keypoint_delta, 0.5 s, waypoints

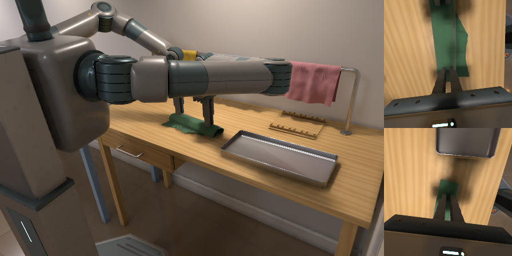R 29 566 1073, 0 100 0, -65 0 -76, 13. L -102 565 1203, 0 100 0, -65 0 -76, 12. Base. Camera 1419, -4 48 88, 100 8 0

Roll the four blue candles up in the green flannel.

R488503487500499501500500501 L485504483500500501500500501 B500500500
